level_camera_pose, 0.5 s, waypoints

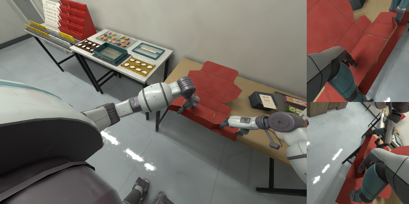R 457 654 258, 16 98 6, -83 10 54, 40, tips 21 17 153, 22 99 155, 8 54 93. L 236 685 425, -19 98 -10, -85 -22 -48, 79, tips 21 13 152, 22 -119 156, 8 -54 93. Base. Camera 720, 0 82 58, 100 0 0
R614664315516598506417510554040t500500500i500500500m500500500 L559671356481598490415478452079t500500500i500500500m500500500 B500500500

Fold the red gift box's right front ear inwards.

R605664331517598506417511555040i499500500 L558675356474596486417471453080t500501500i502500500
